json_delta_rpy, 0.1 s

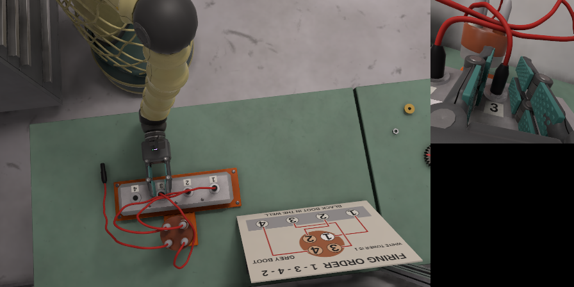R 612 -667 104, 57 -82 1, -83 -56 1, 31. Camera 779 -643 1175, -8 16 -98, 89 45 0

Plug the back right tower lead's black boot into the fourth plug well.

{"arm": {"position": {"x": -6.2, "y": 3.9, "z": 2.4}, "rotation": {"roll": 1.1, "pitch": 0.6, "yaw": -1.2}}}
